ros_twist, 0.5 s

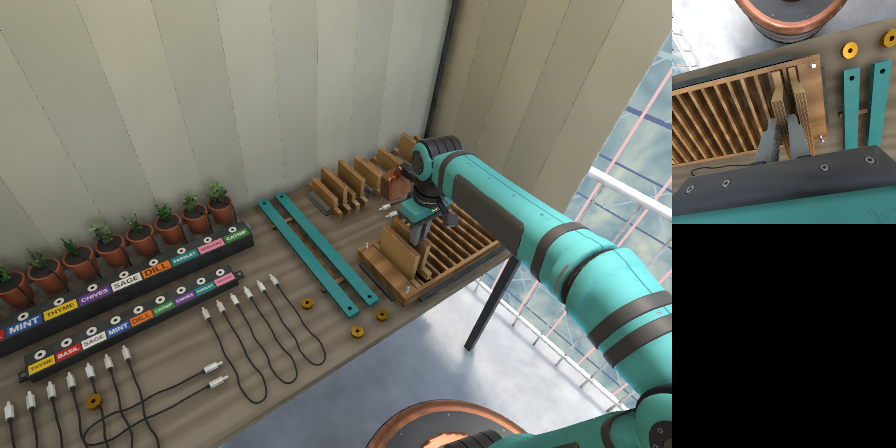R 490 -28 138, 0 0 -100, -23 97 0, 13. Base. Camera -26 397 805, 66 -27 -70, -36 -93 3

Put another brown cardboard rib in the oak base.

twist: {linear: {x: 0.000, y: -0.002, z: -0.003}, angular: {x: 0.00, y: 0.00, z: 0.00}}
gripper: {position: 0.010}
cmd_vel: {linear: {x: 0.000, y: 0.000}, angular: {z: 0.000}}
